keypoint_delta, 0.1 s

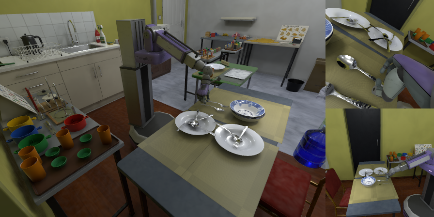R 299 594 1008, 21 97 -10, -62 5 -79, 5, tips 18 31 104, 18 65 105, 7 36 86, -9 31 78, -19 32 70. Base. Camera 609, -1 53 85, 100 3 0

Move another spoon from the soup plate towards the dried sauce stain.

R496480492501501500491501496t500499499i500500500m500500500r500500500l501500500 B500500500
